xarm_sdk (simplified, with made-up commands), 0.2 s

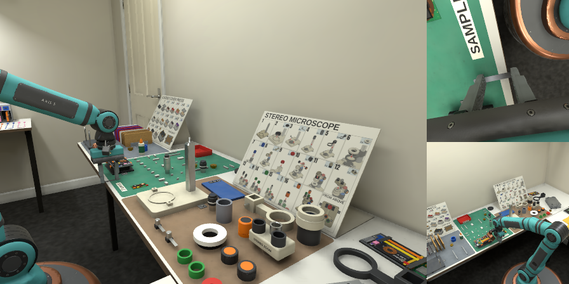R 352 -181 793, 0 1 -100, -73 68 0, 42. Base. Camera -507 -795 1182, 94 22 -24, 23 -97 0
arm.set_servo_cartesian([351.8, -181.4, 792.6, 180.0, 0.4, -133.2])
arm.set_gripper_position(323)
base.move(0.0, 0.0, 0.0)

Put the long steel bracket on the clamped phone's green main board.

arm.set_servo_cartesian([351.4, -180.3, 801.6, 179.4, 0.3, -133.7])
base.move(0.1, 0.1, 0.0)
